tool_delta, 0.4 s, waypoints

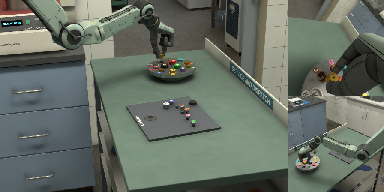R 56 665 2023, 3 100 4, 65 -5 76, 8, tips 20 36 149, 21 73 150, 8 54 76, -13 52 68. Base. Camera 1640, -1 39 92, 100 3 0

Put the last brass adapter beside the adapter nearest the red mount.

R512512513499500500492t502514496i502488497m500500500r500500500 B500500500
